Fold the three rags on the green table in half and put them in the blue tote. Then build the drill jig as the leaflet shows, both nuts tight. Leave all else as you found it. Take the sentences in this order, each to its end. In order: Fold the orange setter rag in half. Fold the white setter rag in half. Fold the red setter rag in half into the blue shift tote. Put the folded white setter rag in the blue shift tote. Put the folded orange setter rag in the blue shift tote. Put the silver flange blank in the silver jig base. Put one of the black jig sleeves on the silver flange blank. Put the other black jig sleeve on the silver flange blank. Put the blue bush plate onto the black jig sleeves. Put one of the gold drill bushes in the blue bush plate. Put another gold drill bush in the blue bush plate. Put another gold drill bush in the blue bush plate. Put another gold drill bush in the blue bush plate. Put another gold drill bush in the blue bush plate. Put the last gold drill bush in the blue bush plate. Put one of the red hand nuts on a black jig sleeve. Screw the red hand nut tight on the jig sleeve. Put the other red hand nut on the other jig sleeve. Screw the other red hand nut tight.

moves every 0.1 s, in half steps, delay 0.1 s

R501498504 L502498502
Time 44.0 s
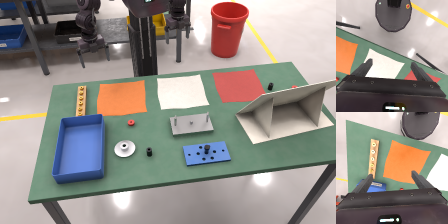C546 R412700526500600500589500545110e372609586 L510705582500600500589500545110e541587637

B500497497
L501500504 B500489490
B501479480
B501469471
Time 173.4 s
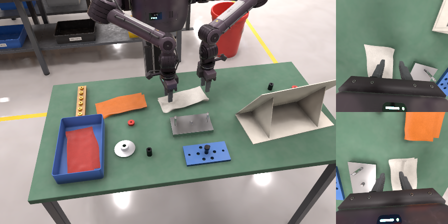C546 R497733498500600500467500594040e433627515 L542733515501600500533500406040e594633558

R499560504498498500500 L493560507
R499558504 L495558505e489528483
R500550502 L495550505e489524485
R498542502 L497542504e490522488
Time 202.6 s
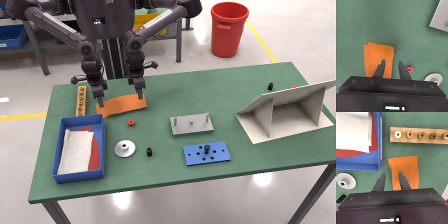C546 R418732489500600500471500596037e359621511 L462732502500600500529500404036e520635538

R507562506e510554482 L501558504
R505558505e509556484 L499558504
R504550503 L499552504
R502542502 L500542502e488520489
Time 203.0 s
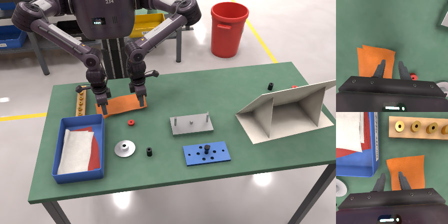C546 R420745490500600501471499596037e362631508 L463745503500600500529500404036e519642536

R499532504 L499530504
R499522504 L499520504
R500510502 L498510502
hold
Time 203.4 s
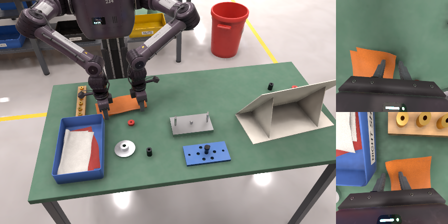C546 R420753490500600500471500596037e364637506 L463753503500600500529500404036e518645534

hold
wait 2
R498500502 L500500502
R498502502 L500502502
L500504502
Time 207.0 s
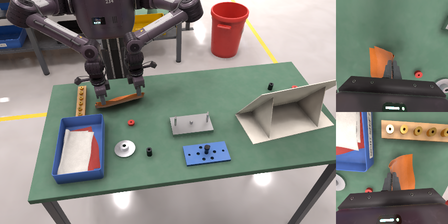C546 R419736496500600500470500595003e357627509 L460736511500600500531500405002e522639538

R499446516 L502446511e500456512
R501446516500502502500 L503446507502502500500e497452514
R503446515500506502500 L505446503502506500500e499458516
R507448514502510500500 L511448496500510500500e498460518
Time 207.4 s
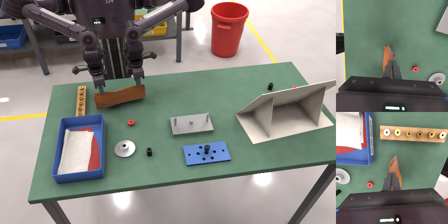C546 R419724499500600500471500596003e354619512 L461724513500600501529501404002e523629542

R514452513502516500500 L519452488500516500500e500458520
R516456509500520500500 L522456480500520500500e500462520
R521460508500522500500 L526460475500522500500e503478517
R523464509500522500500 L528464473500524498500
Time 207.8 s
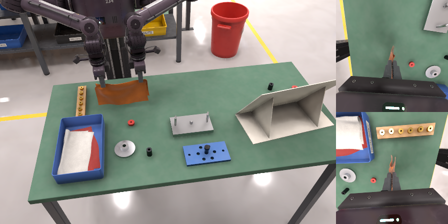C546 R422713502500600500483500599003e354615515 L465714509500600501517501401002e524620547

R525468507500524500500 L528466471500524500500
R527470506500524500500 L529470467500524500500
R528472504500524500500 L527472467500524500500
R528474504500524500500 L525474466498524498500
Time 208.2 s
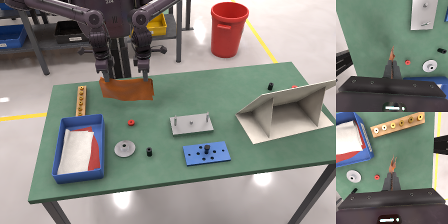C546 R428706503500600500502500600003e358613515 L472707502500600501498501400002e525617550

R530474504500524500500 L525474466498524498500
R530476504500524500500 L523474468500524500500
R530478502498524500500e533484509 L523476466500524500500
R530480502500524500500e536476515 L523480468500524500500
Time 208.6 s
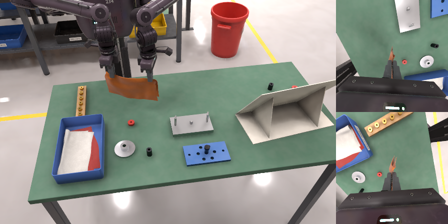C546 R435701503500600500520500598003e363612516 L478701494500600501480501402002e523615550

R528482504500522500500e531484510 L518482471498522500500
R524484503500518500500 L513484476498518500500
R516488501500512500500 L509488484500512500500
R508492502500508498500 L506492489500508500500
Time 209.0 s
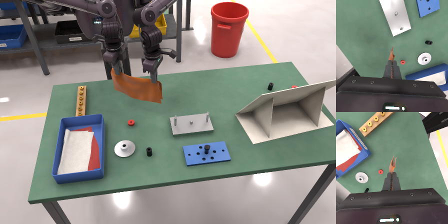C546 R441697503499600500535500594003e370608518 L482698488500600500465500406002e521613550

R504496503
R500498502500502500500 L498498502500502498500
hold
L498498502500500500500
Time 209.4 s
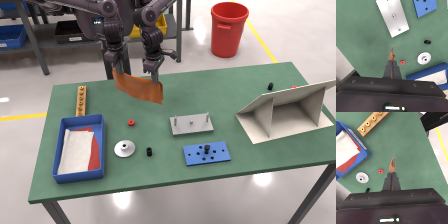C546 R442697503500600501538499593003e371608518 L483697486501600501462501407002e520612549

hold
B502501495
L497498504 B506503484
B512506470
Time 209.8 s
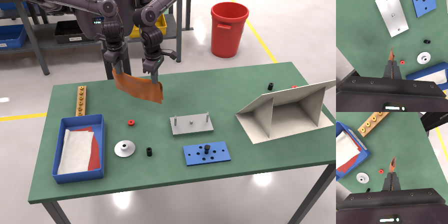C546 R442697503500600500539500592003e371608518 L482697485500600500461500408002e520612548

B518508456
B522510445
B526511436
B528512431
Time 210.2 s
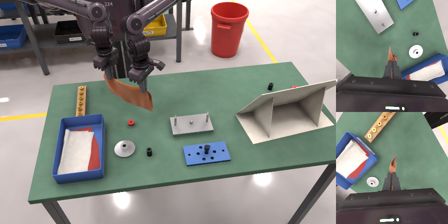C546 R431697492500600501552500586003e365609518 L469697469500600501448501414002e516613529

B529512429
B528512429
B527511432
B524510438
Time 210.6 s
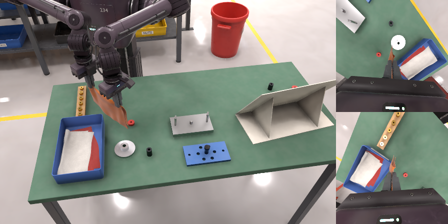C546 R413697479500600501569499572003e353608519 L444697449501600501431501428002e504612497

B521509448
B516508459
B511505472
B505502486
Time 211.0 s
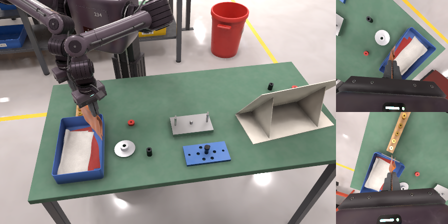C546 R398697473500600501579499561003e345608522 L425697438501600500421501439002e490612476

hold
hold
hold
hold
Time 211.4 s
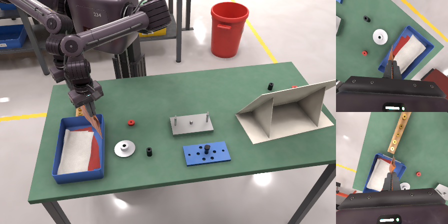C546 R397697473500600500580500560003e344608523 L424697438501600500420500440002e488612473

hold
hold
hold
hold
